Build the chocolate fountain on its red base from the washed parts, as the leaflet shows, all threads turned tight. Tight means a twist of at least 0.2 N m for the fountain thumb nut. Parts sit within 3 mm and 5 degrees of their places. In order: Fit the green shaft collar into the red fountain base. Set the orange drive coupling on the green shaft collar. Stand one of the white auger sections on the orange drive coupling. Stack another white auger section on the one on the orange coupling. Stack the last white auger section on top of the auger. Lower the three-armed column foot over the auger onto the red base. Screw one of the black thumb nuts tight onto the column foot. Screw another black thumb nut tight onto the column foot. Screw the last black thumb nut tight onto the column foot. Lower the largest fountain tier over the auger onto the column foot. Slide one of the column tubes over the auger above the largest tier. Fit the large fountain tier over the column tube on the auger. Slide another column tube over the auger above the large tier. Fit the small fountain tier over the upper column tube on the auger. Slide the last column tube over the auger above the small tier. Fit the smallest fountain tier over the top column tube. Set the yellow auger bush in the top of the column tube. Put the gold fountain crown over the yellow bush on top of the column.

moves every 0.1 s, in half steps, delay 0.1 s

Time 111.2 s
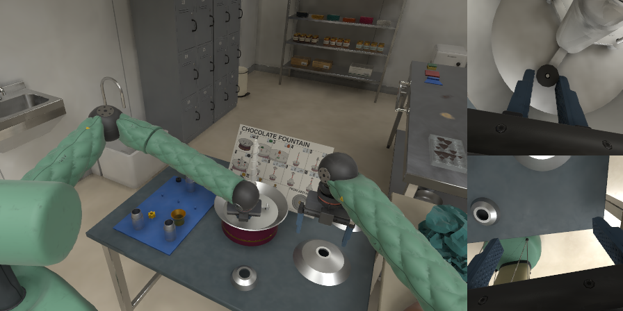C533 R565658394500600500593500464110e609637282 L516697453504586550600500493026e401614469

L507498514e512504497
L505498533
L502498540
L497498531
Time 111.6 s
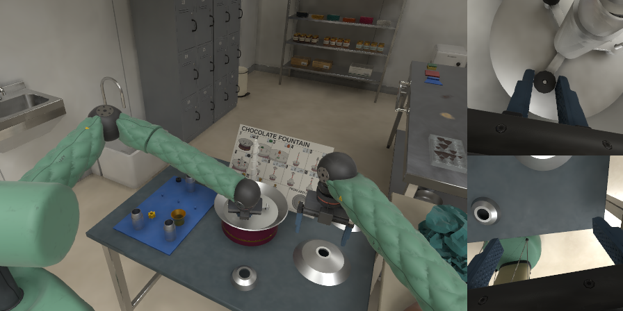C533 R564658394500600500593500464110e609637282 L517697458503587550600501494027e400614469

L492498508
L489496484
L489496465
L490496458
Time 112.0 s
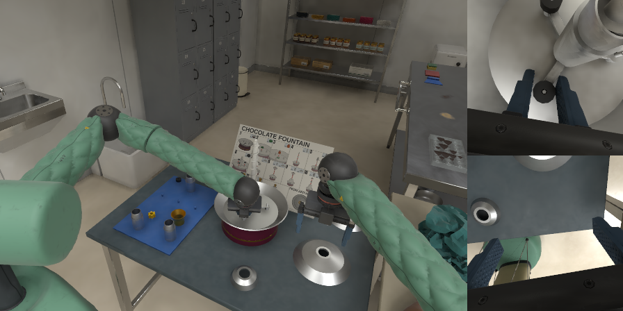C533 R565658395500600500593500464110e609637282 L517697457503586550600500493027e400614470

L494496478
L499496506
L501496513
L499498508
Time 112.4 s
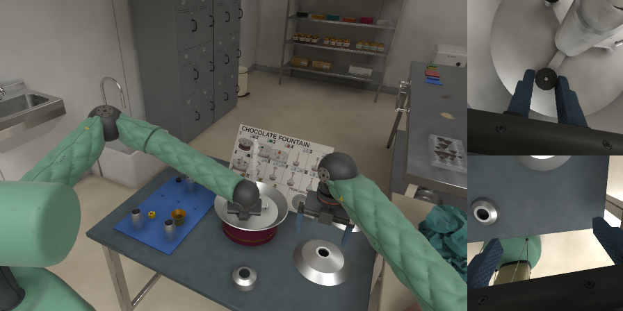C533 R565657394500600500593500464110e609637282 L517697455504586550600500493026e400614470

hold
hold
L498496499500500500493
hold
hold
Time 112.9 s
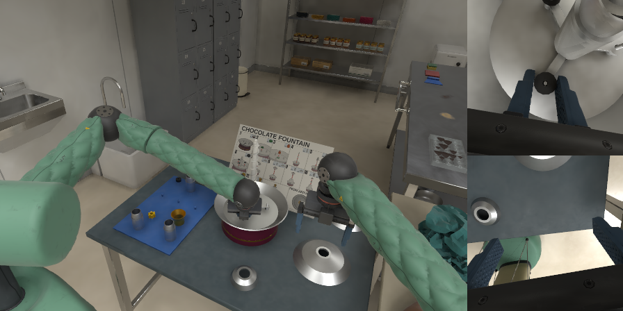C533 R565658394500600500593500464110e609637282 L517697456503587550600500493026e400614470

hold
L497498501501502498500
L498498499501514498500
L498496499500526500500
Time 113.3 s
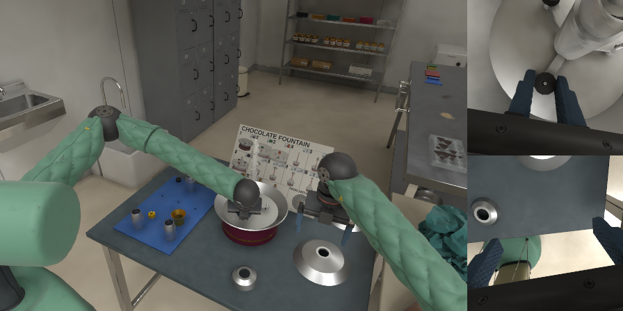C533 R565658394500600500593500464110e609637282 L517697456505586550600500491025e399614470

L498496499500538500500e477502507
L498496499500544500500
L498496499500544500500
L497496497502540501500
